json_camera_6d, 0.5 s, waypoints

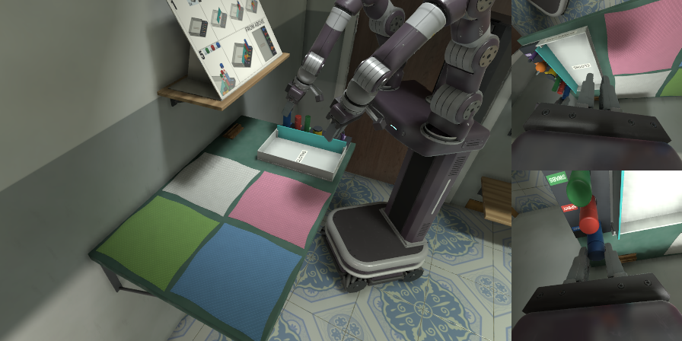R 129 -243 1221, -33 61 72, -46 56 -69, 31. L 225 -106 891, -21 52 83, -80 40 -45, 15. Base. Camera 704, -1 -77 -64
{"right": {"position": [0.129, -0.243, 1.221], "rotation": [0.824, 0.559, -0.092, -0.460, 0.564, -0.686], "gripper": 0.031}, "left": {"position": [0.225, -0.106, 0.891], "rotation": [0.565, 0.754, -0.335, -0.798, 0.396, -0.454], "gripper": 0.015}, "base": [0.000, 0.000, 0.000]}

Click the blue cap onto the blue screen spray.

{"right": {"position": [0.130, -0.238, 1.227], "rotation": [0.826, 0.555, -0.097, -0.460, 0.566, -0.684], "gripper": 0.000}, "left": {"position": [0.225, -0.107, 0.891], "rotation": [0.565, 0.754, -0.336, -0.798, 0.396, -0.454], "gripper": 0.015}, "base": [0.000, 0.000, 0.000]}
